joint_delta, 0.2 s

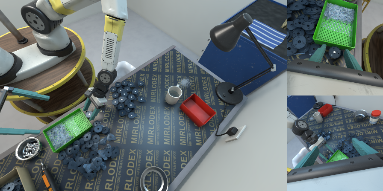R joints 8 8 -4 142 83 39 44, 495 -63 272, 45 64 -62, 78 -62 -8, 110. L joints 38 53 30 126 19 16 54, 465 53 28, -1 -64 -77, -100 2 0, 60. Camera 839 76 708, -34 36 -87, 67 74 5

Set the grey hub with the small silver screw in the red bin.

L499500499498500502501460
